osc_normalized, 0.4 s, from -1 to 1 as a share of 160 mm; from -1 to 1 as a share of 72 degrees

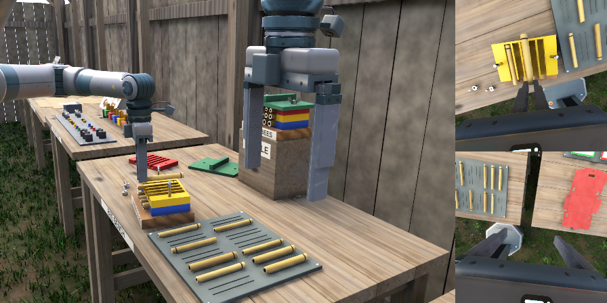R 481 -361 322, 0 0 -100, 0 -100 0, 128. L 496 283 109, 0 0 -100, -16 -99 0, 15. Base. Camera 159 -754 495, 49 82 -28, 86 -51 2

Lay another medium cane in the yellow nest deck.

[0.000, 0.000, 0.000, 0.000, 0.000, 0.000, -1.00, -0.018, 0.015, -0.025, 0.002, -0.002, -0.002, 0.86, 0.000, 0.000, 0.000]
